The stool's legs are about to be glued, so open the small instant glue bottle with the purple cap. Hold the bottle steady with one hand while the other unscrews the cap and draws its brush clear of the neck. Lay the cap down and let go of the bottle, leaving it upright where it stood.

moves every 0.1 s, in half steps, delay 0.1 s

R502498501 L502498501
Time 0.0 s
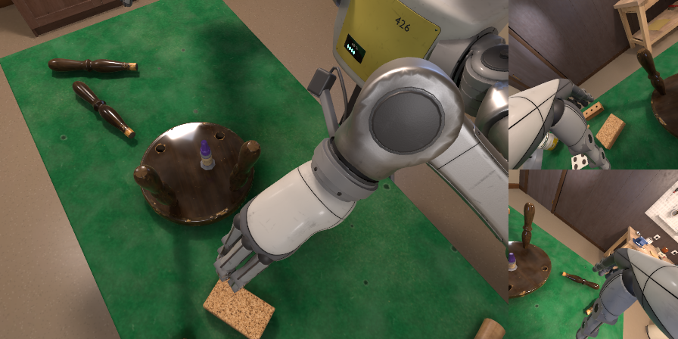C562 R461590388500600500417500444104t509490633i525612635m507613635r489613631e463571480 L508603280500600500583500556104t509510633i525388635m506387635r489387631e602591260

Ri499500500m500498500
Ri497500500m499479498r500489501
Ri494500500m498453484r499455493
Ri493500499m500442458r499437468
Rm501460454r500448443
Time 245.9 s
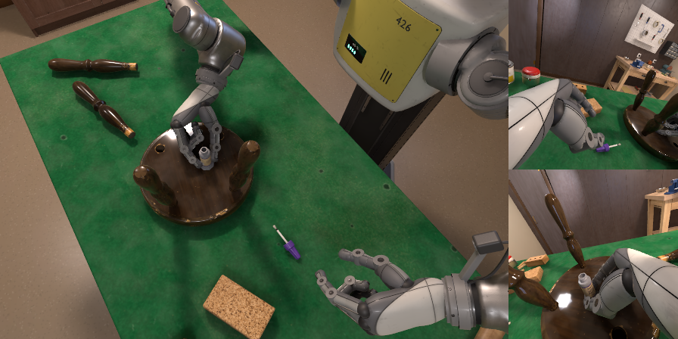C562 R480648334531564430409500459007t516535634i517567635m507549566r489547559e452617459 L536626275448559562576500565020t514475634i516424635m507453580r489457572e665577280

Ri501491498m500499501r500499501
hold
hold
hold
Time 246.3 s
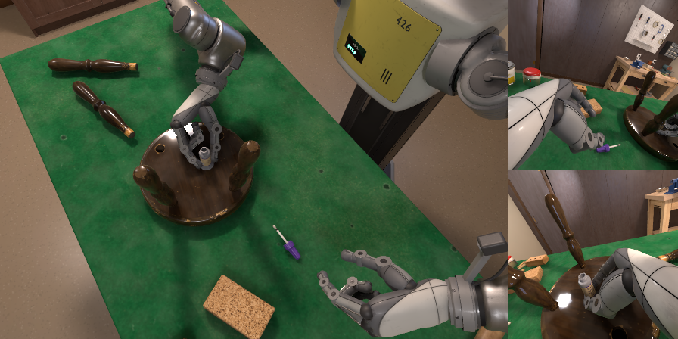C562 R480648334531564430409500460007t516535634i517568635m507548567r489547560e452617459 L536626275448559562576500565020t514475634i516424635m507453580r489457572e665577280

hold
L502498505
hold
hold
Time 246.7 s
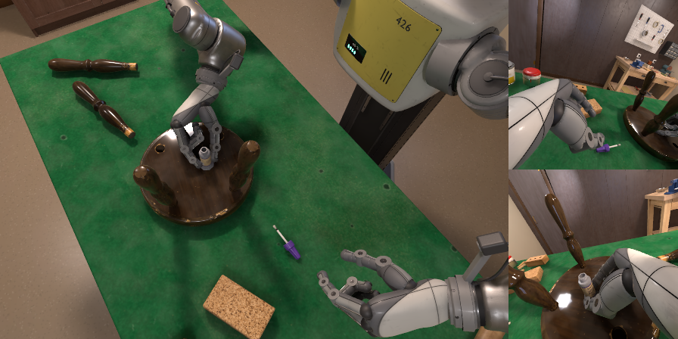C562 R480648334531564430409500460006t516535634i517568636m507548567r489546560e452617459 L536626276448559562576500564020t514475634i516424635m507453580r489457572e665577280

hold
Rt501504499i500495499
Rt500499500i500499500
Ri500501500
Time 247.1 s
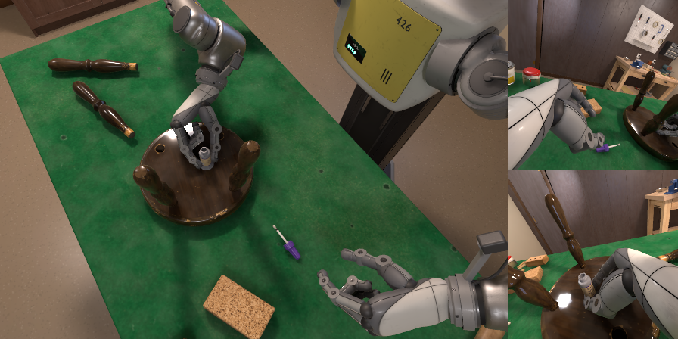C562 R480648334531564430409500460007t516535634i517568636m507548567r489546560e452617459 L536626276448559562576500564020t514475634i516424635m507453580r489457572e665577280

Rt500499500
Rt500499500i500501500
Rt500498500i500501500
Rt499494500i500504499
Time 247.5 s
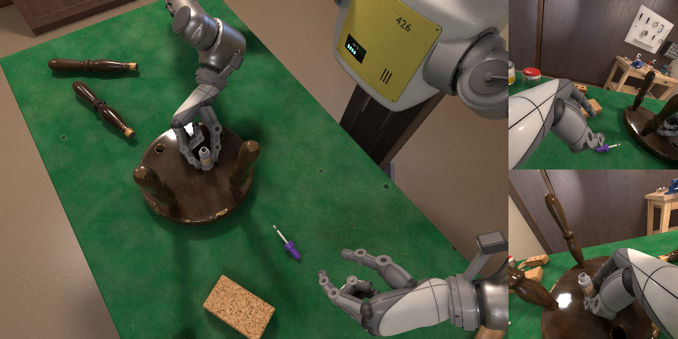C562 R480648334531564430409500460008t516535633i517570636m507548567r489546560e452617459 L536626276448559562576500564020t514475634i516424635m507453580r489457572e665577280

Rt499493500i500505499
Rt499493501i500504500
Rt499493501i500501500
Rt498487501i500504500m500499505r500498505
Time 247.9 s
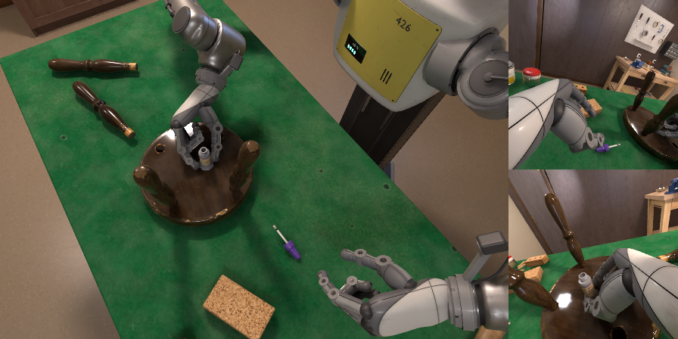C562 R480648334531564430409500460013t516532633i517575635m507548567r489546560e452617459 L536626276448559562576500564020t514475634i516424635m507453580r489457572e665577280

Rt497481501i500507500m500499506
Rt496480501i499507500m500501508r500499506
Rt497482501m500500507r500499506
Rt497485501m500500506r500499505
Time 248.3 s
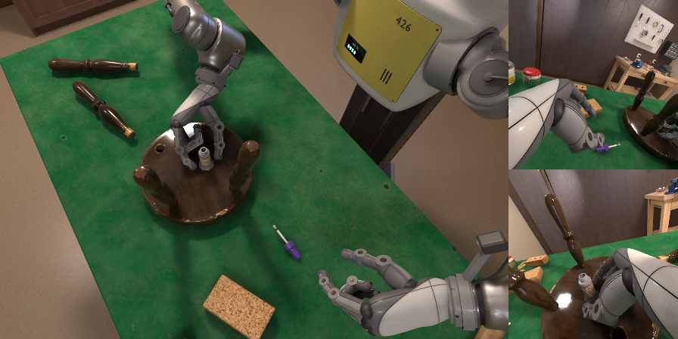C562 R480648334531564430409500460025t514523633i517581635m507548574r489544565e452617459 L536626276448559562576500564020t514475634i516424635m507453580r489457572e665577280

Rt498487501m500499504r500499504
hold
hold
hold
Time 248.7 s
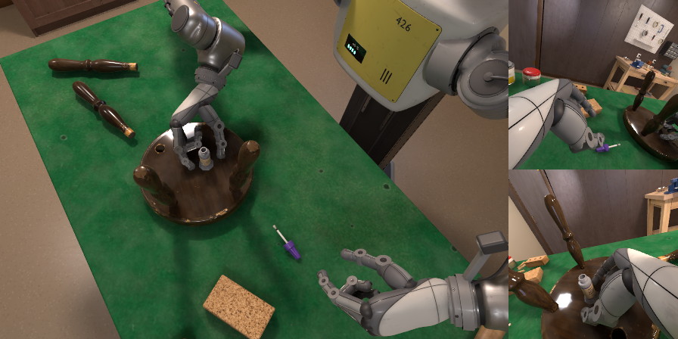C562 R480647334531564430408500460031t513517634i516582635m507547580r489543571e452617459 L536626276448559562576500564020t514475634i516424635m507453580r489457572e665577280

R502488510t498491500
R498470519t499492501
R489446532t500501500
R481434544t501509500
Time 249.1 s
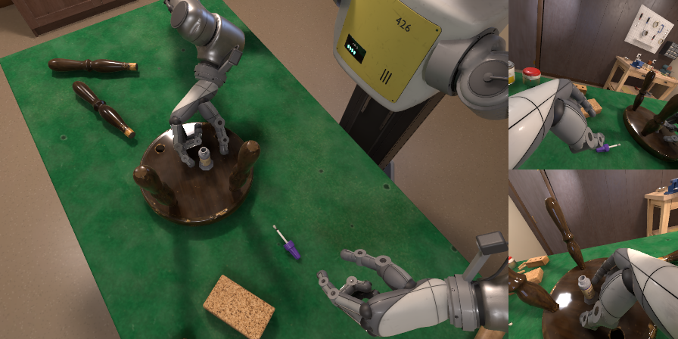C562 R479644336531564430409500460039t512509634i516582635m507547580r489543571e452612462 L536626276448558562576500564020t514475634i516424635m507453580r489457572e665577280

R476426553t502510500
R476426557
R478430554
R479438548
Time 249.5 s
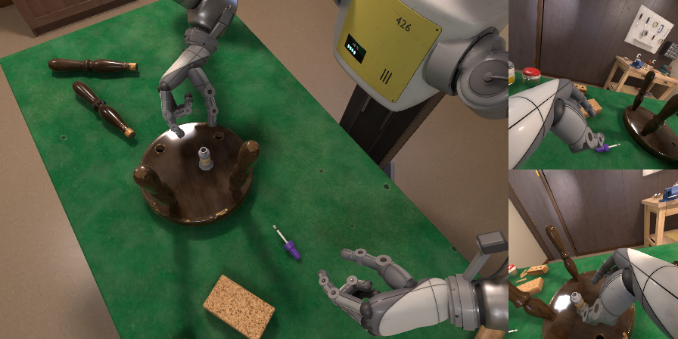C562 R475631345531564430408500460030t513519634i516582635m507547580r489543571e454604472 L536626276448558562576500564020t514475634i516424635m507453580r489457572e665577280

R483448540
R486458533
R490468526
R493476519
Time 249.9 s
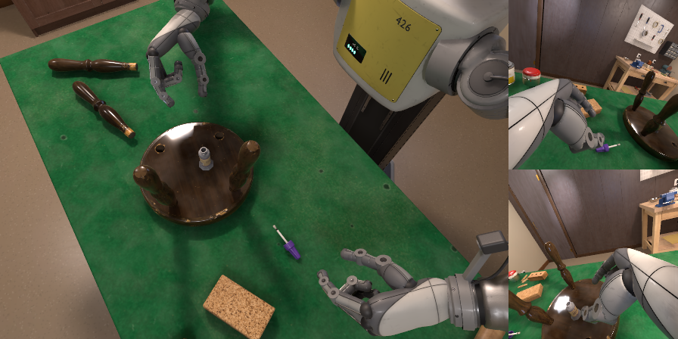C562 R471619354531564430408500460029t513519634i516582635m507547580r489543571e458595484 L536626276448559562576500564020t514475634i516424635m507453580r489457572e665577280

hold
R500496504
hold
hold
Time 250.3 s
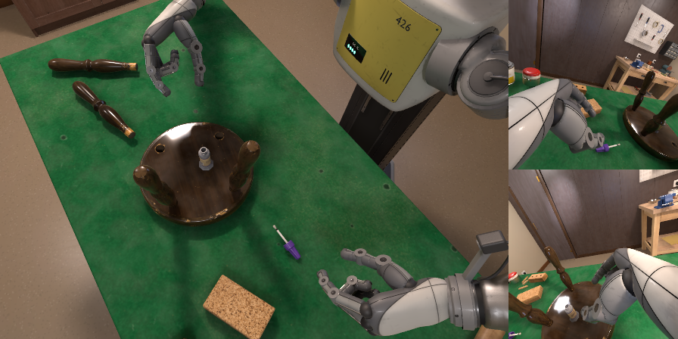C562 R471617356531564430409500459029t513519634i516582635m507547580r489543571e459595486 L536626276448559562576500564020t514475634i516424635m507453580r489457572e665577280

hold
hold
R500500504
hold
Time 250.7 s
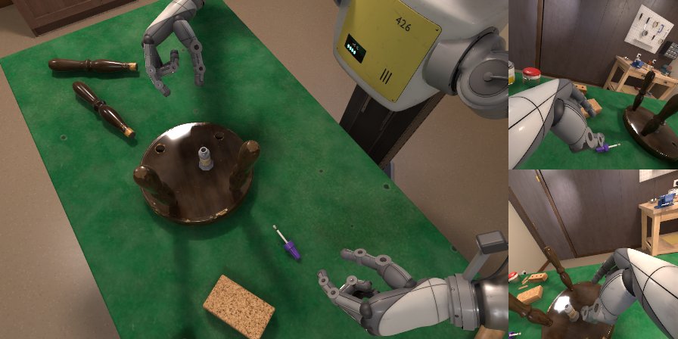C562 R471617356531564430409500459029t513519634i516582635m507547580r489543571e459595486 L536626276448559562576500564020t514475634i516424635m507453580r489457572e665577280

hold
hold
R504514493500494500500
R506530478500490500500e490516480
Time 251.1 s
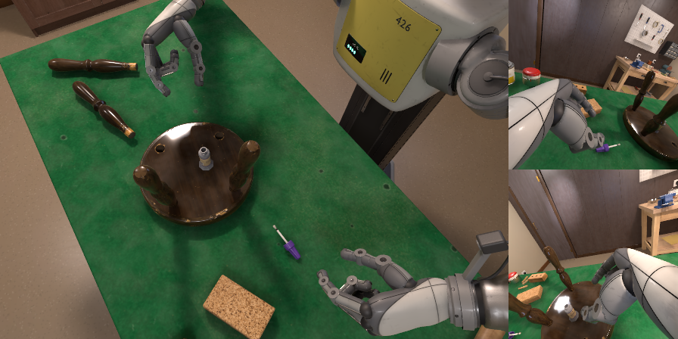C562 R471617356531564430409500459029t513519634i516582635m507547580r489543571e459595485 L536626276448559562576500564020t514475634i516424635m507453580r489457572e665577280

R509548464500484500500
R512558457500480500500 L502500501
R515568452500478500500
R517570451498478499500
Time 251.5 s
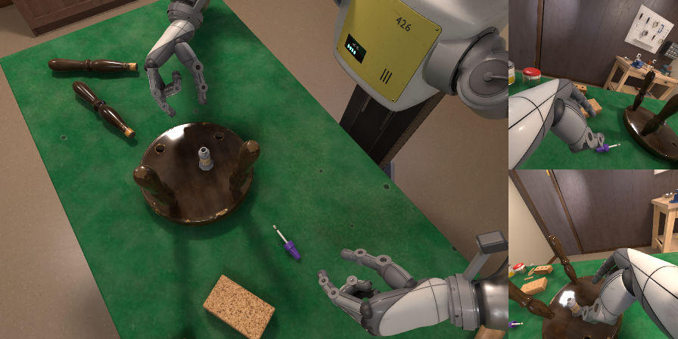C562 R473628348540565435415500448029t513519634i516582635m507547580r489543571e455603478 L536626276448559562576500565020t514475634i516424635m507453580r489457572e665577280

R521562452498486499500
R523554458
R524542465
R522532473
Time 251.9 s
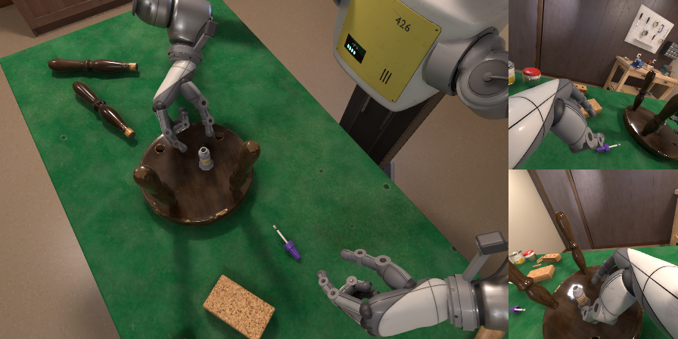C562 R477641338546564438419501441029t513519634i516582635m507547580r489543571e453612467 L536626276448559562576500564020t514475634i516424635m507453580r489457572e665577280

R519524480
R514516485
R508508493
hold
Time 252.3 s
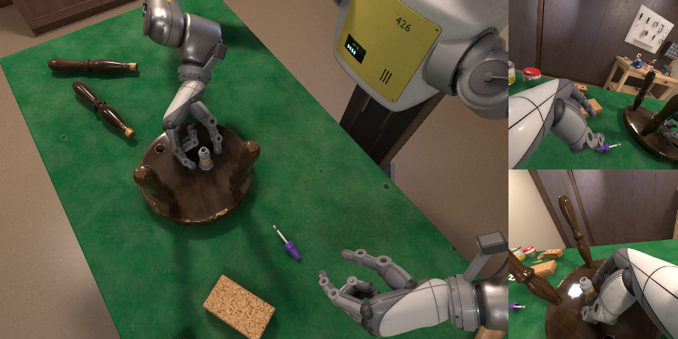C562 R480646333545564438419500441029t513519634i516582635m507547580r489543571e452616463 L536626276448559562576500565020t514475634i516424635m507453580r489457572e665577280

hold
hold
hold
Ri500499500
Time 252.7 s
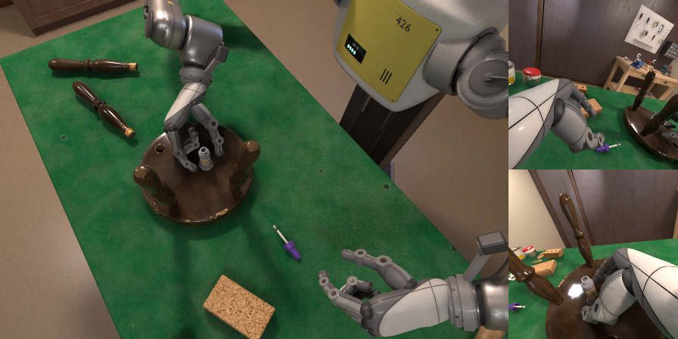C562 R480646333545564438419500441029t513519634i516582635m507547580r489543571e452616463 L536626276448559562576500565020t514475634i516424635m507453580r489457572e665577280

R502498501t501503500i500496500
Rt501504500
Rt501505500i500496500
Rt501505500i500496500
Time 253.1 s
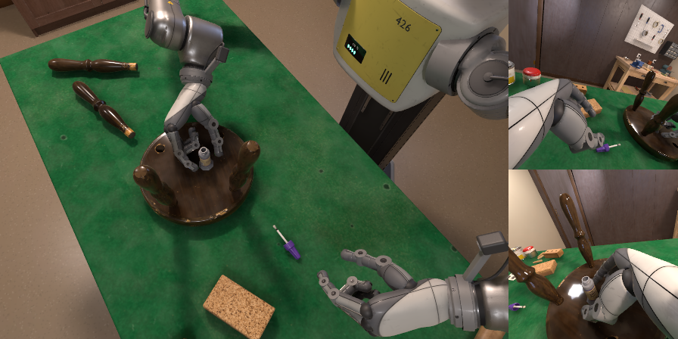C562 R480646333545564438419500441025t514522634i516579635m507547580r489543571e452616462 L536626276448559562576500564020t514475634i516424635m507453580r489457572e665577280

Rt501505500i500496500
Rt501505500i500496500
Rt501505500i500496500
Rt501505500i500496500
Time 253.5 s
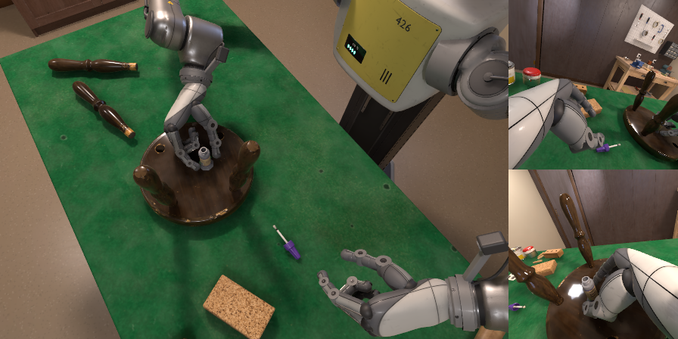C562 R480646333545564438419500441016t515529634i517575635m507547580r489543571e452616462 L536626276448559562576500564020t514475634i516424635m507453580r489457572e665577280

Rt501504500i500496500
Rt501504500i500496500
Rt501504500i500496500
Rt501504500i500496500
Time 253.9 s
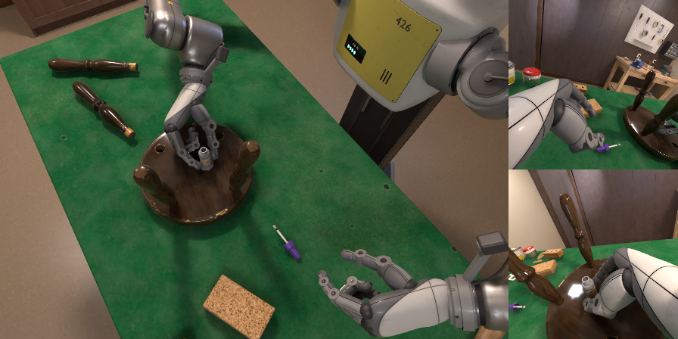C562 R480646333545564438419500441009t516534634i517570635m507547580r489543571e452616462 L536626276448559562576500564020t514475634i516424635m507453580r489457572e665577280

Rt500500499i499500500
Rt500504499i500496499m500500499r500500499
Rt501509497i501491497m500500496r500500497
Rt500509498
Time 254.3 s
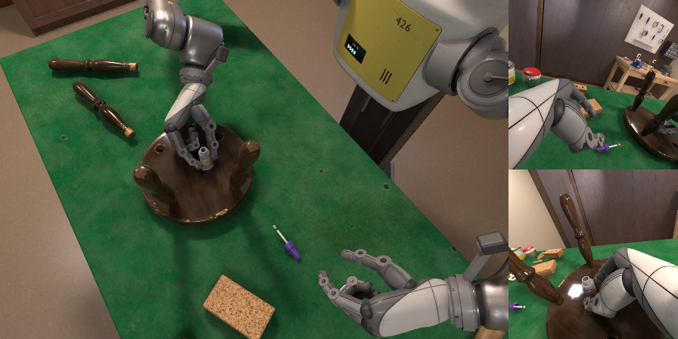C562 R480646333545564438419500441007t516535634i516569636m507547580r489543571e452616462 L536626276448559562576500564020t514475634i516424635m507453580r489457572e665577280

Rt500509498m500500497r500500497
Rt500509498i501492498m500500497r500500497
Rt500509497m500500497r500500497
Rt500509497m500500497r500500497
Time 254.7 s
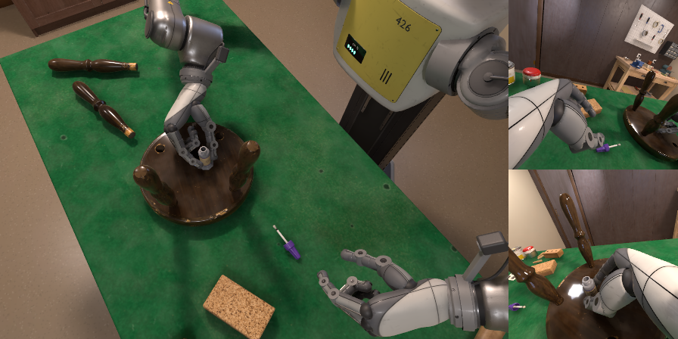C562 R480646333545564438419500441005t516536634i517568635m507547576r489543567e452616462 L536626276448559562576500564020t514475634i516424635m507453580r489457572e665577280

Rt500509498i501491498m500500497r500501497
Rt500509498m500500497r500501497
Rt500509497m500500497r500501497
R501500503500502500500t500509497m500500497r500501498
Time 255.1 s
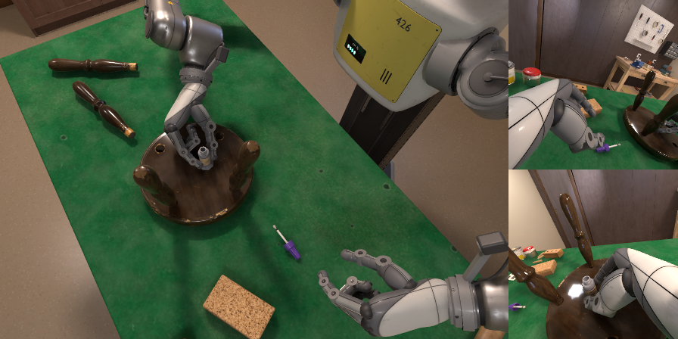C562 R480646333545564438419500441005t516536634i516568635m507547571r489544563e452616462 L536626276448559562576500564020t514475634i516424635m507453580r489457572e665577280

R503500504500514500500t500509497m500501497
R506500505500526500500t500509497r500502499
R506498505500534500500t500509497m500501499
R506498505500536500500t500509498
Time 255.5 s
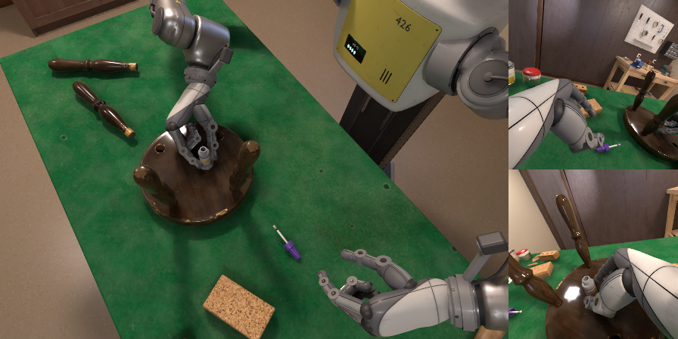C562 R481646333538564433413500451006t516536634i516568635m507548568r489546561e452619460 L536626276448559562576500564020t514475634i516424635m507453580r489457572e665577280

R506498505499536502500t500509498
R507500504499536502500t500509498
R507498504500536500500t500509497
R507498504502536501500t500509497
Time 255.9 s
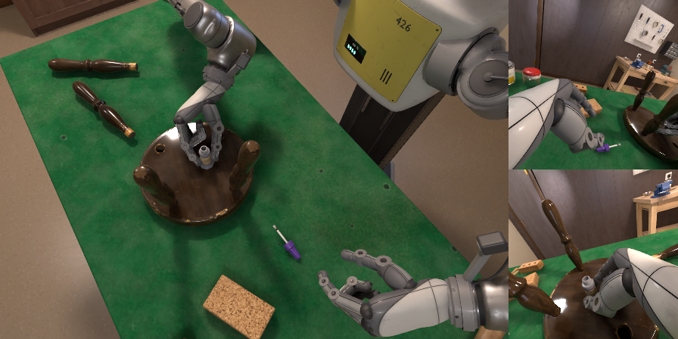C562 R481646334520564426403500474006t516536634i516568635m507549568r489547560e452623451 L536626276448559562576500564020t514475634i516424635m507453580r489457572e665577280

R505498503502536501500t500509497
R508498502500534500500t500509498
R505498503500524500500t500509498
Rt499509498
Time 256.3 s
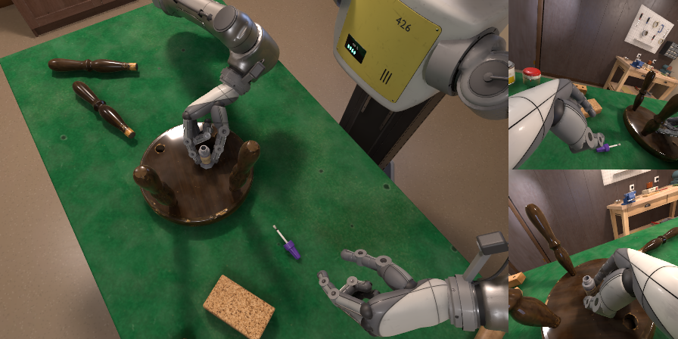C562 R481646334502564423400500498006t516536634i516568635m507549568r489547560e453624439 L536626275448559562576500564020t514475634i516424635m507453580r489457572e665577280

Rt499509497
Rt499509497
Rt499509497
Rt499509497
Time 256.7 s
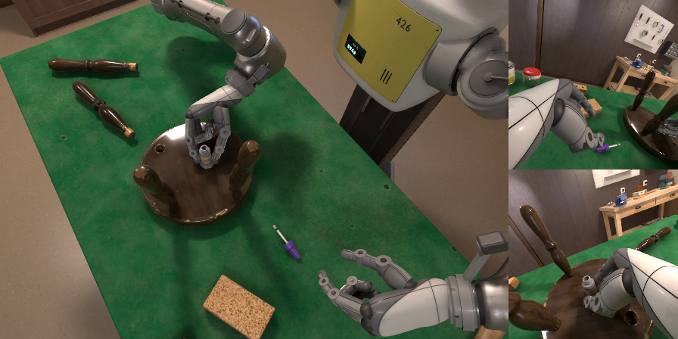C562 R481646334500564423400500500006t516536634i516568635m507549568r489547560e453624438 L536626276448559562576500564020t514475634i516424635m507453580r489457572e665577280

Rt499507498i501492498
Rt500503499i501497499
Rt500499500i500501500
hold
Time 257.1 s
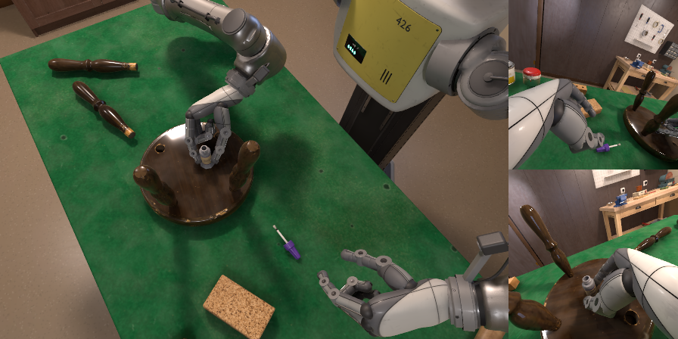C562 R481646334500564423400500500006t516536634i516568635m507549568r489547560e453624438 L536626276448559562576500565020t514475634i516424635m507453580r489457572e665577280

hold
hold
Rt500498500i500502500
Rt499493500i500506500m500500502r500499502
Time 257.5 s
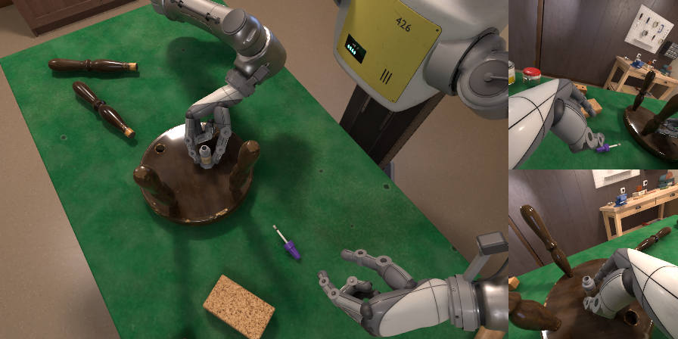C562 R481646334500564423400500500009t516534634i516570636m507549568r489547560e453624438 L536626276448559562576500564020t514475634i516424635m507453580r489457572e665577280

Rt499493500r500498505
Rt499496500i500502500m500498508r500497507
Rm500498508r500498507
Rt500496500i500502500m500499508r500499505
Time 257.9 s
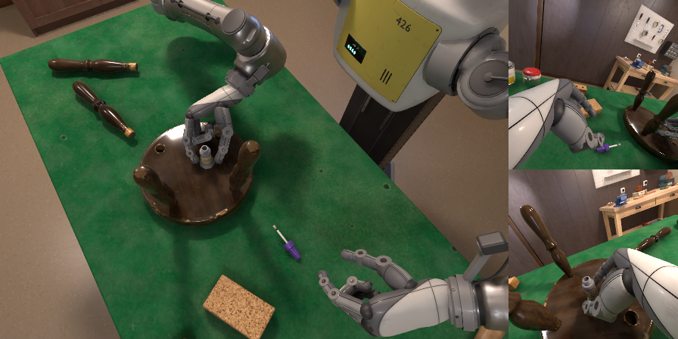C562 R481646334500564423400500500017t515528634i516575636m507547573r489544567e453624438 L536626276448559562576500564020t514475634i516424635m507453580r489457572e665577280

Rt499493500i500506500m500499503r500500503
Rt499492500i500508500m500500502r500500502
Rm500501502
hold
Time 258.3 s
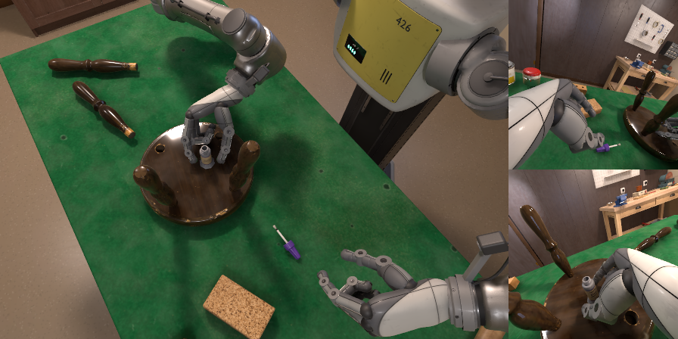C562 R481646334500564423400500500027t514521634i516581636m507546579r489543571e453624438 L536626276448559562576500564020t514475634i516424635m507453580r489457572e665577280

hold
Rt500499500
hold
hold
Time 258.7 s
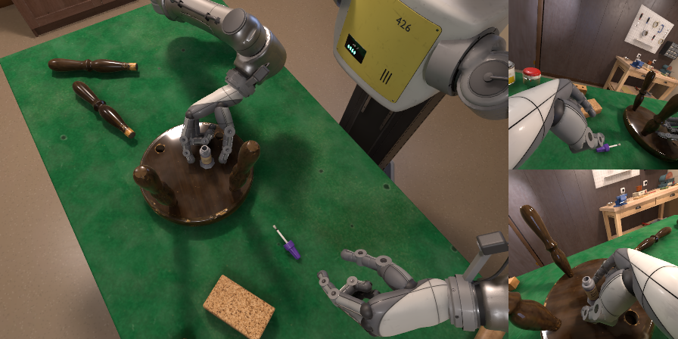C562 R481646334500564423400500500030t513519634i516583636m507547580r489543571e453624438 L536626276448559562576500564020t514475634i516424635m507453580r489457572e665577280

hold
R501484516
R498468532
R491448547500496500500
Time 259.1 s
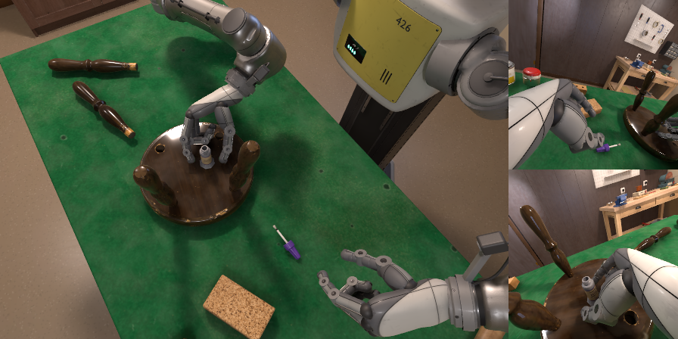C562 R481644335500564423400500500030t513519634i516583636m507547580r489543571e453622441 L536626275448558562576500564020t514475634i516424635m507453580r489457572e665577280

R478436554500492500500
R461428552500482500500
R448426548500474500500
R445430544500470500500
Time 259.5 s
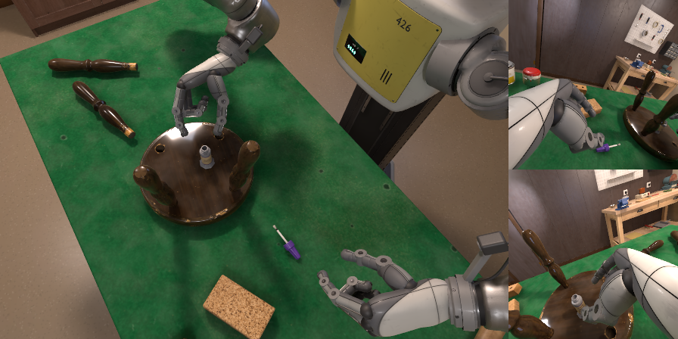C562 R477633344504564424400500494030t513519634i516583636m507547580r489543571e451614453 L536626276448558562576500564020t514475634i516424635m507453580r489457572e665577280

R449436540500472500500
R457444533498476499500
R465454527498480499500
R472466520498484499500
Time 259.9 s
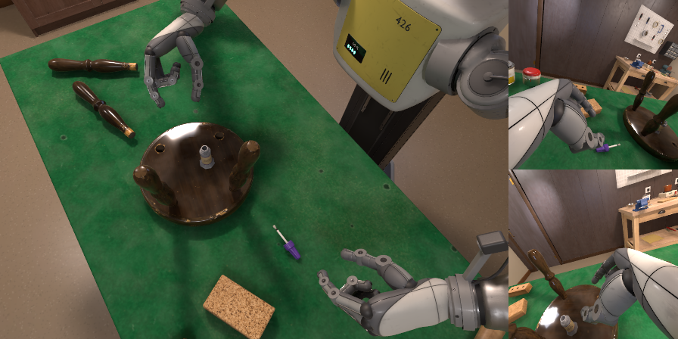C562 R467619353520565426403500474030t513519634i516583636m507547580r489543571e455605478 L536626276448558562576500565020t514475634i516424635m507453580r489457572e665577280

R481476515498488499500
R489486508
R496494505
R501498503
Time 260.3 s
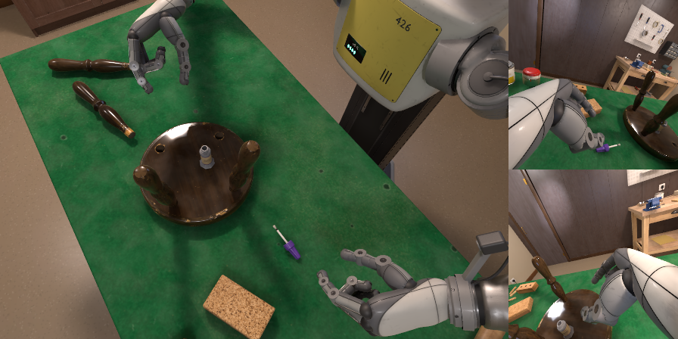C562 R463615355525564428405500467030t513519634i516583636m507547580r489543571e457604482 L536626276448559562576500564020t514475634i516424635m507453580r489457572e665577280

hold
hold
hold
hold
